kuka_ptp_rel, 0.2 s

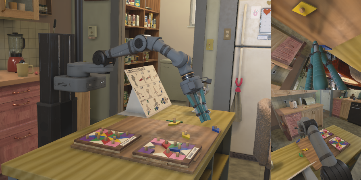R joints -13 23 63 55 -13 40 85, 836 -82 900, 46 -10 -88, -85 22 -47, 21. Torso joints 759. Base. Camera 1115 -1437 1256, -42 89 -17, 90 43 3

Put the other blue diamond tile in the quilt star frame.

PTP_REL {A1 0.93, A2 -3.09, A3 2.50, A4 -4.02, A5 0.97, A6 0.39, A7 -1.64}
SET_base({forward 0.0, left 0.4, turn_left 0.01})
